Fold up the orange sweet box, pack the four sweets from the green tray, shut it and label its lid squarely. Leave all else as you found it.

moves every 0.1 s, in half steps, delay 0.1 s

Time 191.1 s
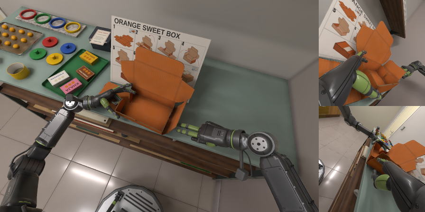C563 R547645287487599506412486545057t524576601i526641600m507654601r491538559l479538554e590602203 L470647326587512453451523416096t512507624i527357597m505377624r490463559l479462554e383661263

Rm505505492 L504534495482502509500t494500500
Ri500501498m494500501 Lt493499500
Ri500499501m486492511
Ri500499501m486489514 Lt501499500
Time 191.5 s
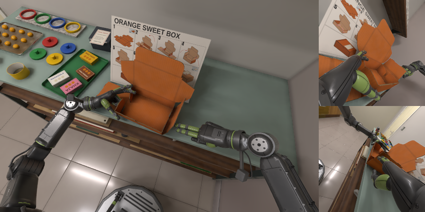C563 R546644287487599507412486545061t524576601i527644596m511659594r491538559l479538554e590602203 L470648326587512452451520415096t507508623i527357597m512374622r490463559l479462554e383661263

Rm487487514
Rm490487511 Lt503499501
Rm496495504 Lt501500500
R501500504m505505496 L501524498t497500500
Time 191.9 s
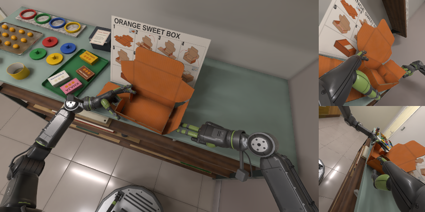C563 R547645287487599507412486545052t524576601i526643597m495642612r491538559l479538554e590602203 L470648326587512452451521415096t509507624i527357597m512374622r490463559l479462554e383661263

Rm509510491 Lt498500499
Ri501500499m508509492 Lt497500499
Rm508509490 Lt498500500
Ri500500499m509508490 Lt498500500
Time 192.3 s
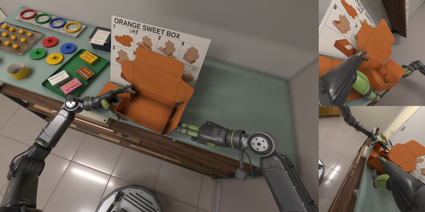C563 R547645287487599507412486545057t524576601i527643597m503652604r491538559l479538554e589602203 L470648326587512452451521415096t506507623i527357597m513374622r490463559l479462554e383661263

Ri499500500m508505493
Rm503505493 Lt501499500
Rm496505493 Lt504499501
Rm490504493 Lt508499501
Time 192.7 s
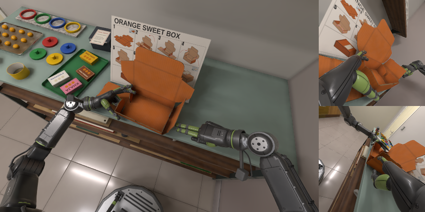C563 R547645287487599507412486545060t524576601i526643596m511658596r491538559l479538554e589602203 L470648326587512452451521415096t505507623i527357597m513374622r490463559l479462554e383661263

Rm486503494 Lt506499501
Rm486501496 Lt505499500
Lt501501500
Rm501502496 L503522499t495501500
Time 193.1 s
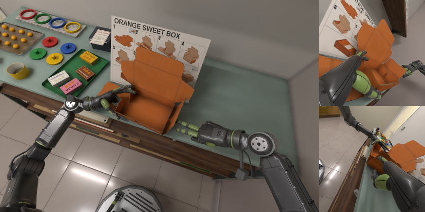C563 R547645287487599507412486545060t524576601i526643597m495659594r491538559l479538554e589602203 L470648326587512452451521415096t512506624i527357597m513374622r490463559l479462554e383661263

Rm512503496 L503518499t493500499
Rm514504495 L503514499
Rm514504494 L503512499t498498500
R500500500m514502494 L503510499t504497501
